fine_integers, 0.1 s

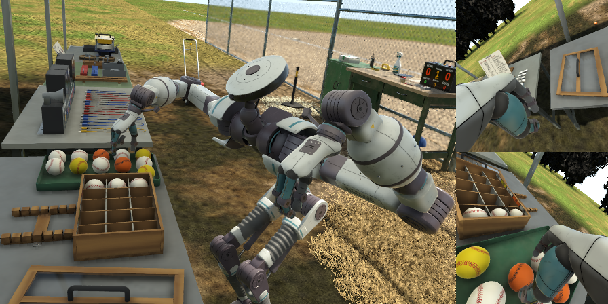R 525 -406 114, 1 1 -100, 97 24 1, 50, tips 21 9 153, 21 106 155, 9 54 93. L 534 594 340, 0 1 -100, -99 -13 0, 15, tips 21 -40 154, 34 -75 155, 9 -75 155. Base. Camera 1147 1117 756, -58 -73 -36, -80 59 10
52469,-40558,11358,-19332,-24746,-168,5039,2118,921,15301,2118,10585,15453,880,5414,9276,53428,59433,33965,-23623,20643,141,1455,2128,-4025,15357,3370,-7499,15489,916,-7542,15475,0,0,0

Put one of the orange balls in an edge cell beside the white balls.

52562,-40596,10858,-19328,-24749,-163,5059,2118,953,15301,2120,10604,15453,882,5403,9243,53442,59436,33956,-23624,20643,143,1480,2115,-4030,15359,3366,-7491,15488,913,-7483,15468,12,-4,0
